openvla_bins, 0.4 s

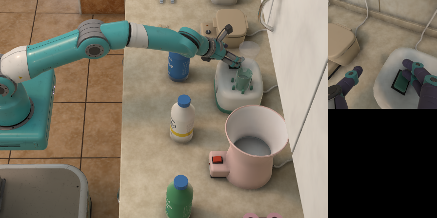R 214 -175 1712, 65 6 76, 54 67 -51, 64, tips 0 -40 122, 10 39 123, -10 39 123. Camera 1343, 3 -62 -79

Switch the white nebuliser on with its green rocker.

123 113 103 128 128 128 203 128 118 128 128 138 128 128 139 128
